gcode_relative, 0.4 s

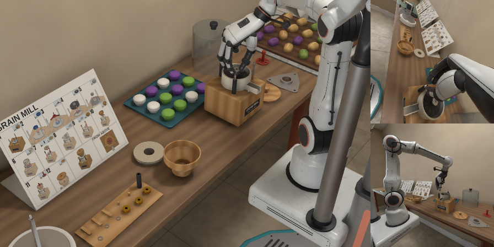R 469 -119 243, 1 3 -100, 57 82 3, 16, tips 22 48 176, 33 85 178, 9 86 177, -14 57 93, -30 55 83. Base. Camera -419 1211 1275, 50 -59 -63, -76 -65 1

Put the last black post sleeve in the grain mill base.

G91 G1 X0.3 Y15.3 Z16.6 A0.0 B0.0 C0.0 S23.5
M100 (thumb) 0.2 -3.8 0.0
M100 (index) 0.0 4.1 0.0
M100 (middle) 0.0 2.9 0.0
